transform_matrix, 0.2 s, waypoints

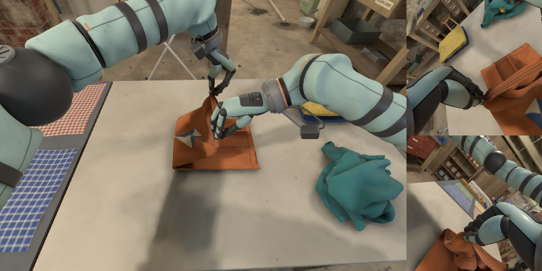R 473 -55 136, 1 39 -92, 4 92 39, 0, tips 14 30 105, 20 41 105, 5 40 107. L 616 -59 136, -6 25 -97, -24 94 26, 0, tips 12 -33 105, 18 -44 106, 4 -44 105. Base. Head -3 35. Camera 220 -6 442, 63 -4 -78, -5 -100 1
right matrix: -0.999 0.035 0.013 0.473 0.037 0.922 0.385 -0.055 0.002 0.386 -0.923 0.136; gripper: 0.000; thumb: 0.014 0.030 0.105; index: 0.020 0.041 0.105; middle: 0.005 0.040 0.107
left matrix: -0.968 -0.241 -0.064 0.616 -0.250 0.936 0.249 -0.059 0.000 0.257 -0.966 0.136; gripper: 0.000; thumb: 0.012 -0.033 0.105; index: 0.018 -0.044 0.106; middle: 0.004 -0.044 0.105
base: 0.000 0.000 0.000
head: -0.052 0.618

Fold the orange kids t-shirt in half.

right matrix: -0.999 0.044 0.016 0.472 0.046 0.916 0.399 -0.071 0.003 0.399 -0.917 0.125; thumb: 0.015 0.047 0.099; index: 0.017 0.032 0.101; middle: 0.004 0.034 0.103
left matrix: -0.964 -0.256 -0.068 0.616 -0.265 0.932 0.248 -0.074 0.000 0.258 -0.966 0.124; thumb: 0.014 -0.050 0.099; index: 0.016 -0.034 0.101; middle: 0.004 -0.041 0.103
